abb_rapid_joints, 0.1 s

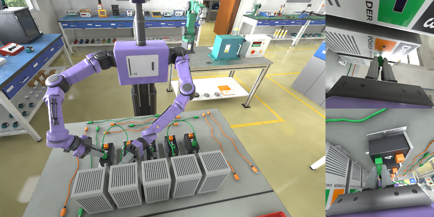R joints 69 58 99 76 -32 -82 -61, 555 -268 108, 0 66 -75, -100 0 0, 15. L joints 70 4 74 60 -69 35 -135, 669 -148 151, 75 -67 0, 0 0 100, 15. Torso joints 802. Base. Camera 1016 -43 787, -73 15 -66, 18 98 2
T_ROB_R: MoveAbsJ [68.5,58.4,98.7,76.0,-32.5,-81.9,-61.3], vmax, fine, tool0;
T_ROB_R: g_MoveTo 14.7;
T_ROB_L: MoveAbsJ [70.5,4.3,73.9,60.1,-68.9,35.5,-134.6], vmax, fine, tool0;
T_ROB_L: g_MoveTo 14.7;
Set_torso [801.5];
Set_base [0.0,0.0,0.0];

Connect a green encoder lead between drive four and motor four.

T_ROB_R: MoveAbsJ [68.4,57.9,98.6,75.4,-32.7,-81.7,-61.6], vmax, fine, tool0;
T_ROB_R: g_MoveTo 0.0;
T_ROB_L: MoveAbsJ [70.4,3.8,73.9,59.1,-68.4,35.0,-134.5], vmax, fine, tool0;
T_ROB_L: g_MoveTo 0.0;
Set_base [0.1,0.0,0.0];
